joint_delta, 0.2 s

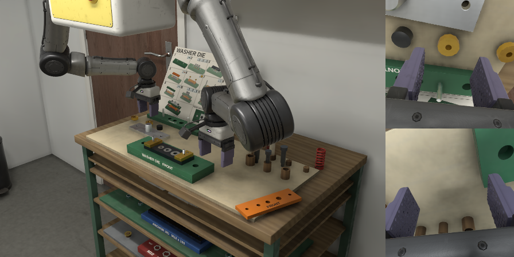R joints -12 42 -48 125 16 -84 65, 179 -202 102, 0 0 -100, 13 99 0, 82. L joints -2 35 -29 102 29 -83 31, 341 286 74, 0 0 -100, 0 100 0, 56. Torso joints 591. Base. Camera -620 -875 635, 66 64 -39, 69 -73 -1

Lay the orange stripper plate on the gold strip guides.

R465574551479549585502500 B500500500
